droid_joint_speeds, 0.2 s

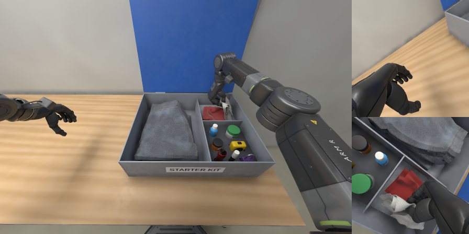R joints 98 14 -86 32 85 -96 -70, 637 -249 137, -3 -64 -77, 3 77 -64, 0, tips 13 39 123, 22 48 125, 3 50 127, -13 48 122, -28 49 109. L joints 107 89 -91 114 72 -69 38, 449 445 167, 0 0 -100, -99 -17 0, 59, tips 15 -10 124, 21 -84 125, 4 -84 126, -12 -85 122, -28 -87 109. Torso joints 235. Base. Head 0 38. Camera 127 2 527, 72 0 -69, 0 -100 0

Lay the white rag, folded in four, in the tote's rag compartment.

[-0.05, 0.01, 0.09, 0.07, 0.06, 0.06, 0.07, 0.99, 0.000, 0.000, 0.000, 0.000, 0.000, 0.000, 0.000, 0.000, 0.000, 0.000, 0.000, 0.000, 0.000, 0.000, 0.000, 0.00, 0.00, 0.00, 0.00, 0.00, 0.00, 0.00, 0.38, 0.000, 0.000, 0.000, 0.000, 0.000, 0.000, 0.000, 0.000, 0.000, 0.000, 0.000, 0.000, 0.000, 0.000, 0.000, 0.000, 0.000, 0.000, 0.00, 0.00, 0.00]
